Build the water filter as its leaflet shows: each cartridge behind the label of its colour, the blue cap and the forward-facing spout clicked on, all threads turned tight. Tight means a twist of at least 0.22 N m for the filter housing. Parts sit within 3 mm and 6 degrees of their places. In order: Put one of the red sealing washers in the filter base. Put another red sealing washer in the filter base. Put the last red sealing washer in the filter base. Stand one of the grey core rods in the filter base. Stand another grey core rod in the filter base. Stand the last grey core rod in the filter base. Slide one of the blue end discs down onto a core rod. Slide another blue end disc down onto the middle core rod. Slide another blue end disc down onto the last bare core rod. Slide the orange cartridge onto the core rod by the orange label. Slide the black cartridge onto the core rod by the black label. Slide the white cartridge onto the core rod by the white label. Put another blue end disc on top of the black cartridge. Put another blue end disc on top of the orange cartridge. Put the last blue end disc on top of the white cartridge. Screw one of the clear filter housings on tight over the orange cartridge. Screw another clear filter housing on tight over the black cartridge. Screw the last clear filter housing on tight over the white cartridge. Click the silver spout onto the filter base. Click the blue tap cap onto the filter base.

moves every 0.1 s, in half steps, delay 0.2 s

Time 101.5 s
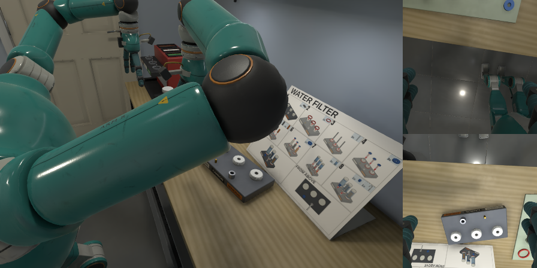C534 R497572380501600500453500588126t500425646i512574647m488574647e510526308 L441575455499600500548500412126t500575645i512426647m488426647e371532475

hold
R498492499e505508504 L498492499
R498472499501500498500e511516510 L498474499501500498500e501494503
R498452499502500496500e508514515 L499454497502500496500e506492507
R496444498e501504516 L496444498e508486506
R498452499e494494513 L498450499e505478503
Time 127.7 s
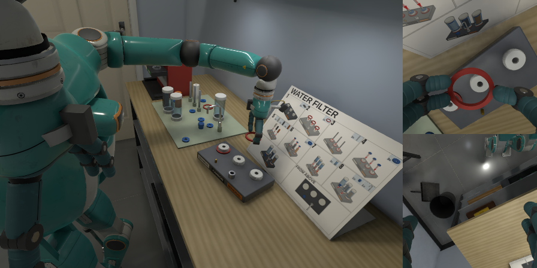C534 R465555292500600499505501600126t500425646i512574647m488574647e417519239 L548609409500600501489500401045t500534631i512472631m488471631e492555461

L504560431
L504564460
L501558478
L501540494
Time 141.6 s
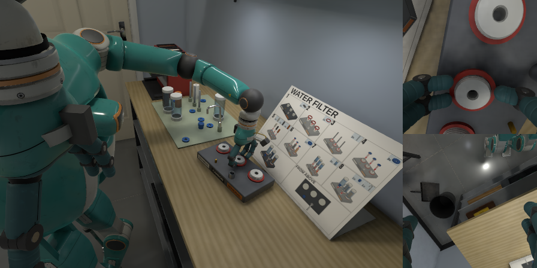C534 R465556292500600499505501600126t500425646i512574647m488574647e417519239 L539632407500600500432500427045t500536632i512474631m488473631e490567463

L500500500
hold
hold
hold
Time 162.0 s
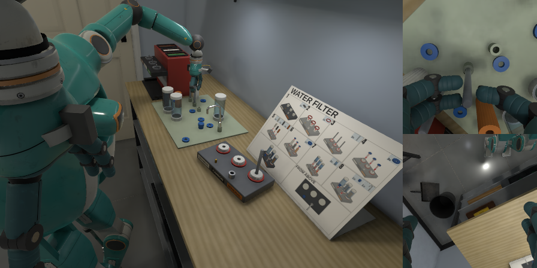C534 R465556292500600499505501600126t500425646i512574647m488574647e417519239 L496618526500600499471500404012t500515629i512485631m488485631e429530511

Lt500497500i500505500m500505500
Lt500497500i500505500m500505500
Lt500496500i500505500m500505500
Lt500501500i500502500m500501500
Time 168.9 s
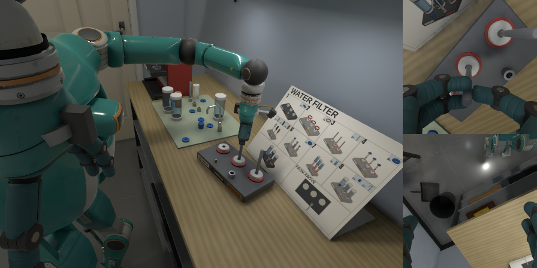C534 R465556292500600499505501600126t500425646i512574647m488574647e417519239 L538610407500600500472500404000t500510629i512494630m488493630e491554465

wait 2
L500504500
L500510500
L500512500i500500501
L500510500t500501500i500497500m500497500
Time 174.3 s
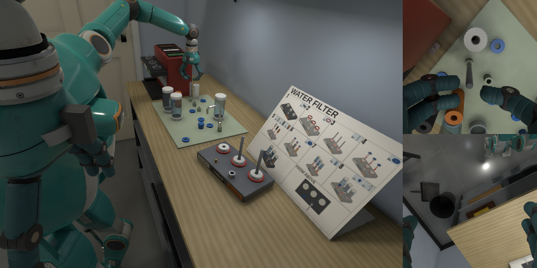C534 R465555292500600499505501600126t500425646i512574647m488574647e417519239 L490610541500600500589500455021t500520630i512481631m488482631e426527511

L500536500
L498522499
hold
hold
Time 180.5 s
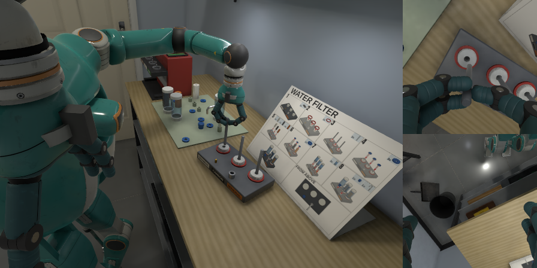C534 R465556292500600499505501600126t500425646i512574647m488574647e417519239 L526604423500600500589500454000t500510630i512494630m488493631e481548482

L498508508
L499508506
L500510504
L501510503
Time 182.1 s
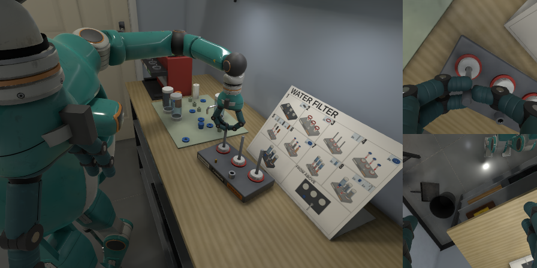C534 R465556292500600499505501600126t500425646i512574647m488574647e417519239 L526611426500600500589500454000t500510630i512494630m488493631e480551484

L500510500t500499499
L500512500i500499500m500501499
L500510500t500502500i500496501m500498500
L500512500t500503501i500495501m500496501
L500512500t500504501i500494501m500494501
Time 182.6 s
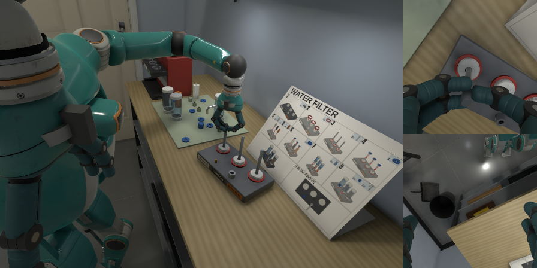C534 R465555292500600499505501600126t500425646i512574647m488574647e417519239 L526612426500600500589500454000t500509629i512494630m488493630e480552484

L502508501t500504500i500494500m500493500
L500506500i500496500m500496500
Lt500507500i500493500m500494500
L500502500
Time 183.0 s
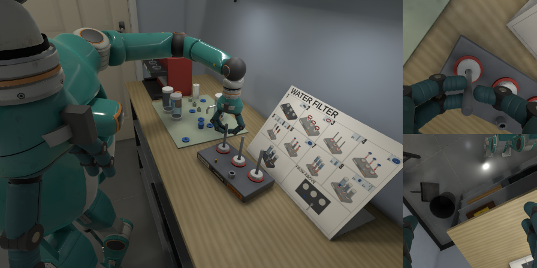C534 R465556292500600499505501600126t500425646i512574647m488574647e417519239 L526615426500600500589500454008t500513630i512488631m488488631e480553484

Li500496500m500496500
hold
hold
hold
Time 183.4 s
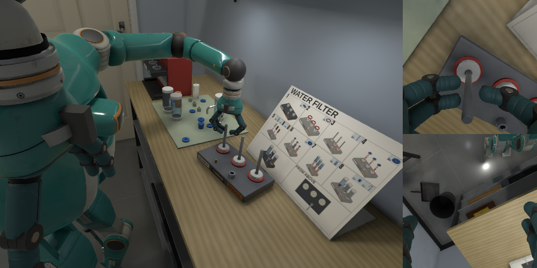C534 R465556292500600499505501600126t500425646i512574647m488574647e417519239 L526615426500600500589500454020t500519630i512482631m488482631e480553484

hold
hold
hold
hold
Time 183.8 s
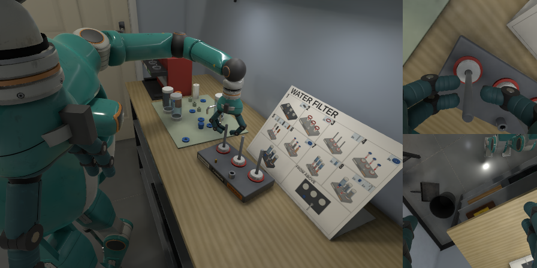C534 R465556292500600499505501600126t500425646i512574647m488574647e417519239 L526615426500600500589500454021t500520630i512482631m488481631e480553484

hold
L500484500
L500468500
L500460500
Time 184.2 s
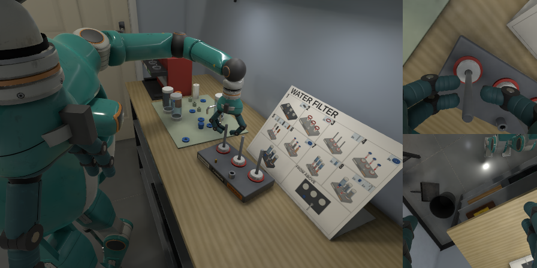C534 R465556292500600499505501600126t500425646i512574647m488574647e417519239 L526615426500600500589500454021t500520630i512482631m488481631e480553484

L497460501
L494450504
L485444508t500503500i500496500m500496500
L465456519t500508501i500491500m500491500
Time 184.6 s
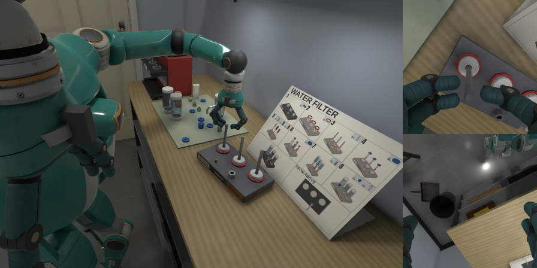C534 R465556292500600499505501600126t500425646i512574647m488574647e417519239 L526608426500600500589500454021t500520630i512482631m488481631e479550484

L443476533500498500500i500492500m500492500
L423502546t500505500
L408526554e425482564
L404546554501498503500t500501499
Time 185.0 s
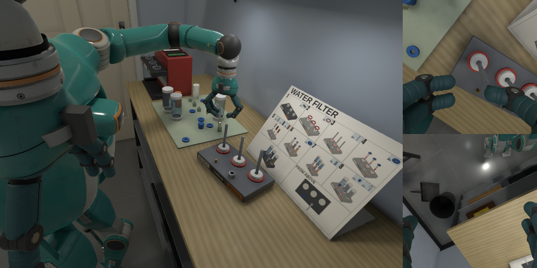C534 R465556292500600499505501600126t500425646i512574647m488574647e417519239 L519599430500600500589500455034t500526630i512475631m488475631e474545490

L409560552
L421578545
L436592538
L454602527500498500500
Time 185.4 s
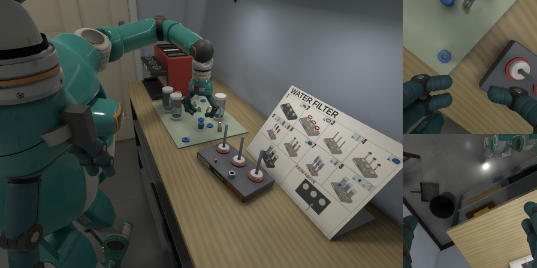C534 R465556292500600500505500600126t500425646i512574647m488574647e417519239 L499607441500600500590500456038t500528629i512473631m488473631e458542503

L473602516
L486588507
L495562502
L500532500
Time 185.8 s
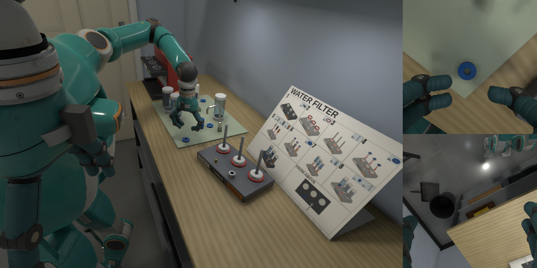C534 R465555292500600499505501600126t500425646i512574647m488574647e417519239 L489628447500600500590500456038t500528629i512473631m488473631e451547507

hold
hold
hold
hold
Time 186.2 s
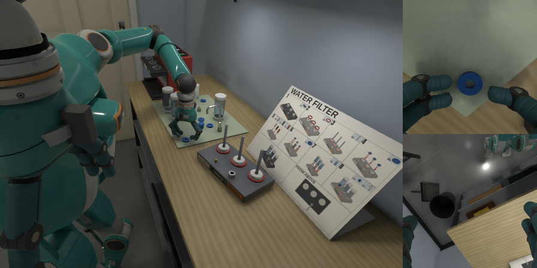C534 R465555292500600499505501600126t500425646i512574647m488574647e417519239 L488637447500600500590500457038t500528629i512473631m488473631e451552507

hold
L502498501
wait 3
L500502500
L500506500
L498510499
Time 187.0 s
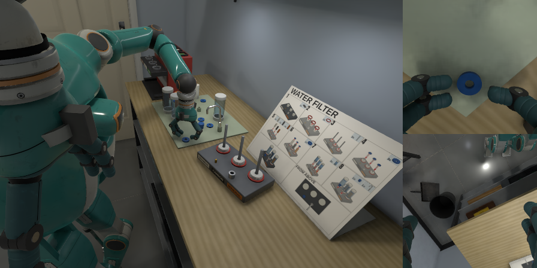C534 R465556292500600499505501600126t500425646i512574647m488574647e417519239 L488636448500600500590500456038t500528629i512473631m488473631e451552507

L498510499
L500510500
L500510500
L500510500
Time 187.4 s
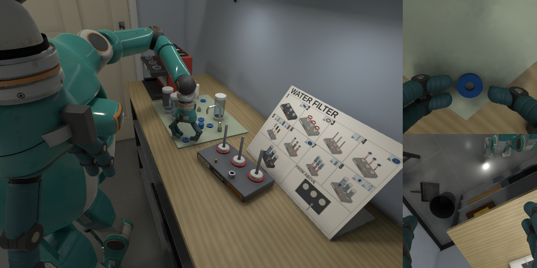C534 R465556292500600499505501600126t500425646i512574647m488574647e417519239 L488638447500600500590500456038t500528629i512473631m488473631e452553506

L500510500e506498496
L500510500e506498496
L500510500e500502500
L500500500
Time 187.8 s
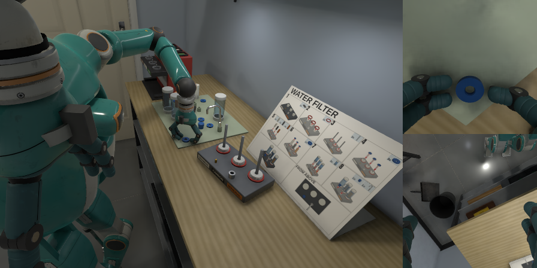C534 R465555292500600499505501600126t500425646i512574647m488574647e417519239 L488640447500600500590500456038t500528629i512473631m488473631e452554506

hold
hold
hold
hold
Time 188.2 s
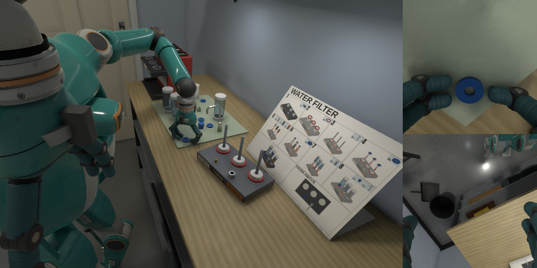C534 R465556292500600499505501600126t500425646i512574647m488574647e417519239 L488641448500600500590500456038t500528629i512473630m488473630e452554506

hold
Lt500497500i500502500m500503500
Lt500494500i500505500m500505500
Lt500495500m500505500
Li500505500m500505500
Lt500498500i500505500m500505500
Li500505500m500505500
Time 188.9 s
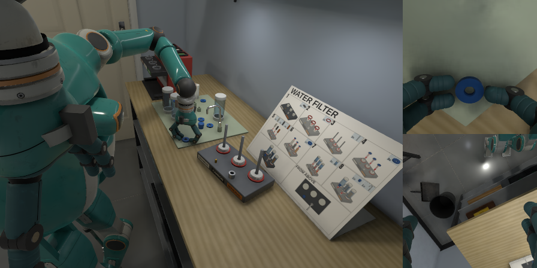C534 R465556292500600499505501600126t500425646i512574647m488574647e417519239 L488641447500600500590500456030t500524629i512476630m488476631e452554506

Lt500498500i500505500m500505500
Lt500502500i500501500m500505500
Lt500500499m500501499
Lt500497499i500502499m500501499
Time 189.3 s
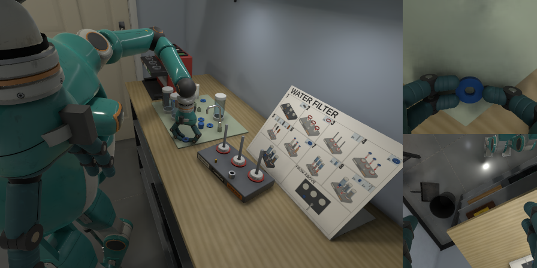C534 R465555292500600499505501600126t500425646i512574647m488574647e417519239 L488640447500600500590500456024t500523630i512481631m488482631e452554506

Lt500496498
L500498500t500498499i500501499
L499496502t500497499i500503499m500503499
L500494500i500504499
L500494500t500496499
L500492500m500503499
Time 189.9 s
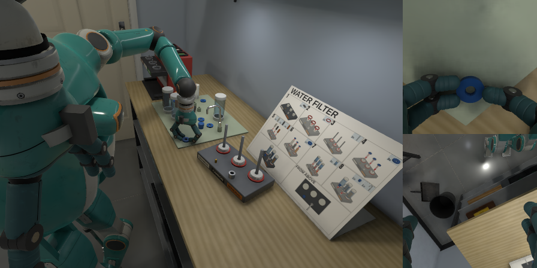C534 R465556292500600499505501600126t500425646i512574647m488574647e417519239 L488640448500600500590500457023t500522629i512481630m488482631e452553506

L500488500
L500490500
hold
hold
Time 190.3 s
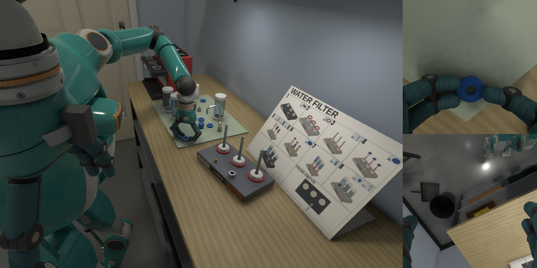C534 R465556292500600499505501600126t500425646i512574647m488574647e417519239 L488638448500600500590500456023t500522629i512482631m488482631e452552506

L503474499
L506446496
L512418488
L520404476
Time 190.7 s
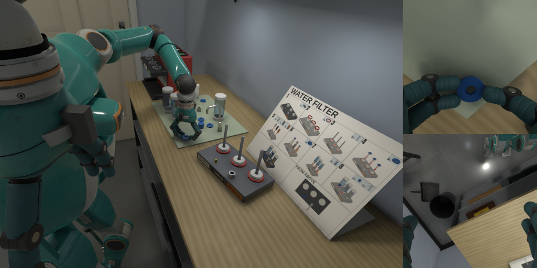C534 R465556292500600499505501600126t500425646i512574647m488574647e417519239 L488636447500600500590500457023t500522629i512482631m488482631e451551506

L533402463499498502500i500504498m500504498
L545410452499496502500t500495498i500505498
L559422441500494500500t500494498
L568432430500494500500t500496498i500504498e582498444
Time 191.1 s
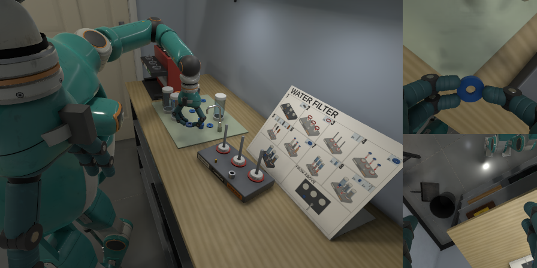C534 R465555292500600499505501600126t500425646i512574647m488574647e417519239 L493617443500600500590500457023t500522629i512482631m488482631e454544505

L575446420500494500500
L579458418500494500500m500503499
L580468414500494500500
L580476414500494500500
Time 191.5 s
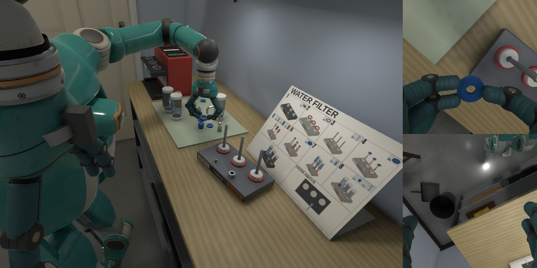C534 R465556292500600499505501600126t500425646i512574647m488574647e417519239 L507602429500600500592500461022t500522630i512482631m488483631e470544494

L582480415500492500500t500495497m500504498
L585482414501492498500t500494497i500505498
L583488413501494498500
L582494415499494497500
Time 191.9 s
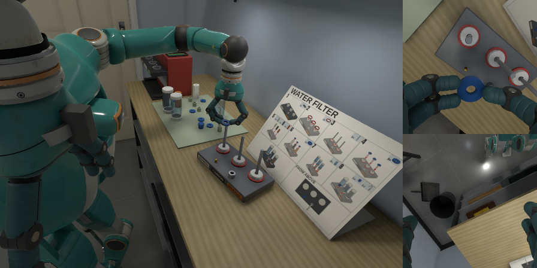C534 R465555292500600499505501600126t500425646i512574647m488574647e417519239 L524596410499600500594501466022t500522630i512482631m488483631e487545474

L574508422499494497500
L565524433499494497500
L545538457
L525542479
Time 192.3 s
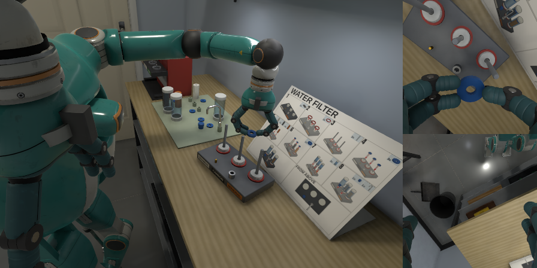C534 R465555292500600499505501600126t500425646i512574647m488574647e417519239 L542595392499600500595501470022t500522630i512482631m488483631e496545450

L510530494i500504498
Lt500496498i500504499m500503499
hold
hold
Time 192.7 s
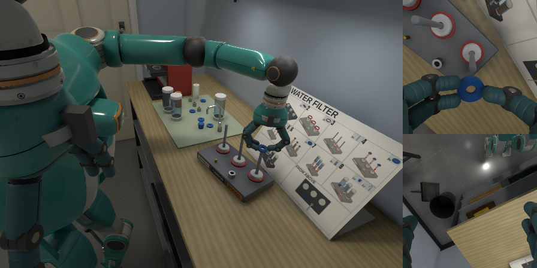C534 R465556292500600499505501600126t500425646i512574647m488574647e417519239 L548602386499600500596501472022t500522630i512482631m488483631e497548440

L501502503
L503502508
L504502511
L504500511
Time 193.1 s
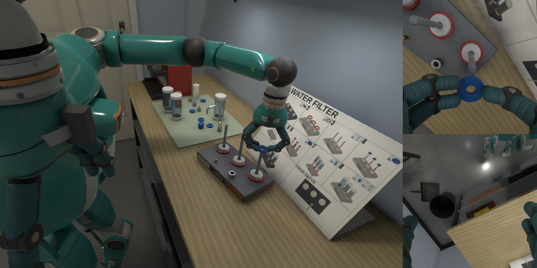C534 R465556292500600499505501600126t500425646i512574647m488574647e417519239 L548602386500600500596500472022t500522630i512482631m488483631e497548440

L505500509
L505502509
L502504510
L502504510
